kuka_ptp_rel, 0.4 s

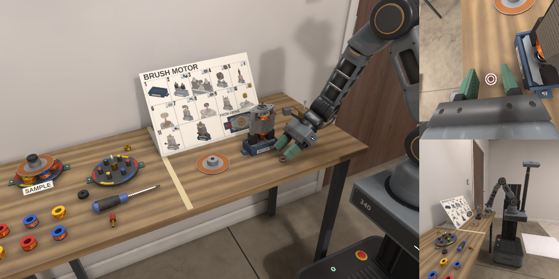R joints 78 26 133 84 50 28, 274 -313 41, 78 2 -63, 1 -100 -2, 45. Torso joints 433. Base. Camera 777 345 634, -29 -78 -56, -92 39 -6

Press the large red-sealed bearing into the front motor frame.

PTP_REL {A1 -0.86, A2 2.48, A3 -0.64, A4 2.33, A5 -0.43, A6 -2.36}
